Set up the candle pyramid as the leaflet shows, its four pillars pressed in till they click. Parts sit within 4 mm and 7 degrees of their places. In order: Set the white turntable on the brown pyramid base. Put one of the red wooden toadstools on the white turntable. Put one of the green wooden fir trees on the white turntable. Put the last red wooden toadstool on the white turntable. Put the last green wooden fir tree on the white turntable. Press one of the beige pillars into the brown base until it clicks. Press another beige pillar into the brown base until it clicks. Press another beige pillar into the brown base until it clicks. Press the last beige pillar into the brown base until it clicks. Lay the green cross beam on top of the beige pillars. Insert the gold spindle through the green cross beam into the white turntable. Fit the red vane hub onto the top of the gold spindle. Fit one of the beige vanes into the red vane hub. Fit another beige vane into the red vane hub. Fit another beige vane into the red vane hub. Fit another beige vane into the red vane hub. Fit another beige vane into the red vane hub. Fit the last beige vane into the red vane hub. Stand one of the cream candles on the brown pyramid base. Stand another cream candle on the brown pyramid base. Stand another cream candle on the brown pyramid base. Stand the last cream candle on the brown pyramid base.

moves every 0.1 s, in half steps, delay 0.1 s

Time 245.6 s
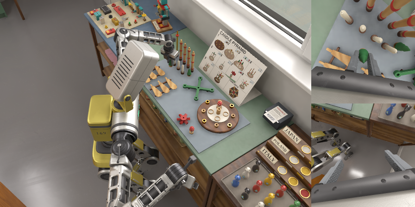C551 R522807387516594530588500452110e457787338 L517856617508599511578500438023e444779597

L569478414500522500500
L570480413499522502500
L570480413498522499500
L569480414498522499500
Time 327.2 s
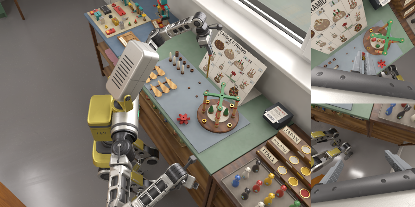C551 R522807387516594530588500452110e457787338 L569782558535593488467500405007e497775585

L536474406500540500500
L536474406500538500500
L537476409498538499500
L533478414499536497500
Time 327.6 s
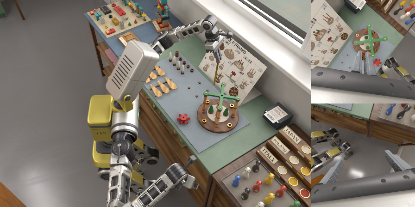C551 R522807387516594530588500452110e457787338 L577777538530593479442500419007e509769573

L529486427501530498500
L522494444500522500500
L513500468500512500500
L506504485498506499500
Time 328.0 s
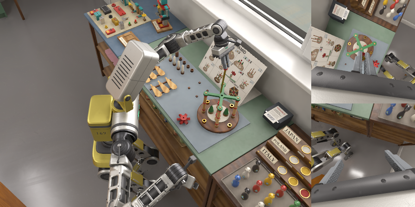C551 R522807387516594530588500452110e457787338 L583773522524593473425500434007e517765561

L503504495
hold
hold
hold
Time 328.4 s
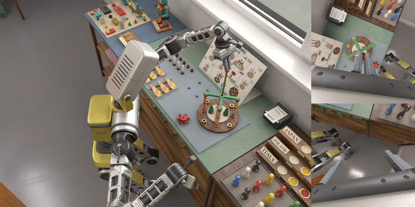C551 R522807387516594530588500452110e457787338 L584774519524593471423500436007e518766559

L499502502
L499506502
L499510502
L500512500
L500512500
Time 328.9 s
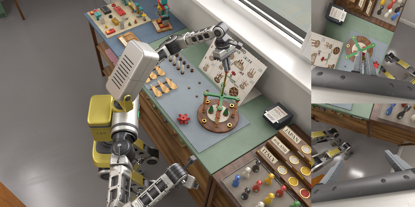C551 R522807387516594530588500452110e457787338 L584776520524593471423500436007e517766560

L500510500
L499510502
hold
hold
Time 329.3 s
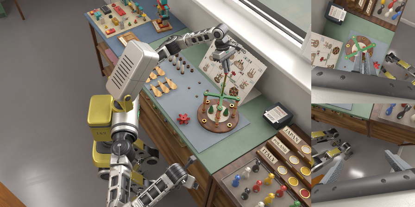C551 R522807387516594530588500452110e457787338 L584778520524593471423500436007e517768561

hold
L501512498
L501528498
L500546500e492522521
L499558502
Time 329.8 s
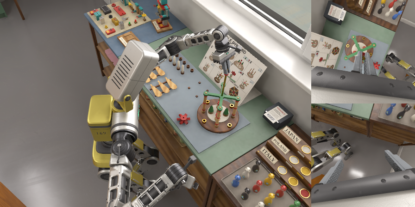C551 R522807387516594530588500452110e457787338 L584781520524593471423500436007e517770562

L499564502
L500564500
L500562500
L500560500
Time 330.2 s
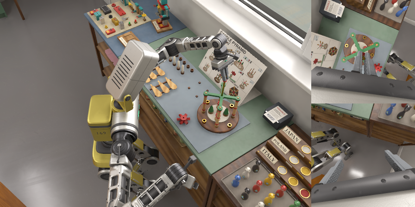C551 R522807387516594530588500452110e457787338 L584796520524593471423500436007e515779568

L500550500
L500536500
L500518500
hold
